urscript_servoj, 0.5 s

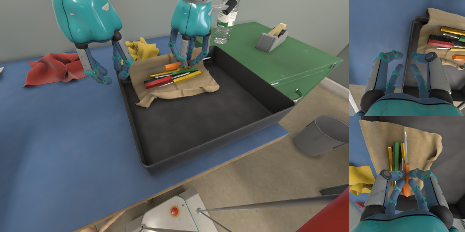R joints 55 50 -61 113 64 -89 -65, 424 -203 74, 11 0 -99, -69 71 -8, 14, tips 0 -14 122, 13 0 122, 0 13 122, -14 0 122. L joints 77 16 -74 90 -109 87 48, 415 -22 97, 10 -1 -99, 77 -63 9, 26, tips 0 20 123, 20 0 123, 0 -20 123, -20 0 124. Torso joints 467. Base. Head -26 52. Camera 145 -33 253, 56 -27 -78, -44 -90 0
servoj([0.9605, 0.8712, -1.0692, 1.9688, 1.1257, -1.5459, -1.1268]) # right
rq_move(227) # right
set_thumb([0.000, -0.014, 0.122]) # right
set_index([0.013, 0.000, 0.122]) # right
set_middle([0.000, 0.013, 0.122]) # right
set_ring([-0.014, 0.000, 0.122]) # right
servoj([1.3474, 0.2866, -1.2953, 1.5651, -1.9095, 1.5260, 0.8347]) # left
rq_move(202) # left
set_thumb([0.000, 0.020, 0.123]) # left
set_index([0.020, 0.000, 0.123]) # left
set_middle([0.000, -0.020, 0.123]) # left
set_ring([-0.020, 0.000, 0.124]) # left
set_torso([0.467])
set_base([0.000, 0.000, 0.0000])
set_head([-0.4501, 0.9007])

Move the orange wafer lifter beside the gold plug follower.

servoj([0.9602, 0.7838, -1.1417, 2.0030, 0.8133, -1.4995, -0.9934]) # right
rq_move(255) # right
set_thumb([0.000, -0.006, 0.119]) # right
set_index([-0.007, 0.003, 0.108]) # right
set_middle([-0.002, -0.006, 0.110]) # right
set_ring([0.003, 0.003, 0.112]) # right
set_base([0.000, 0.000, 0.0002])
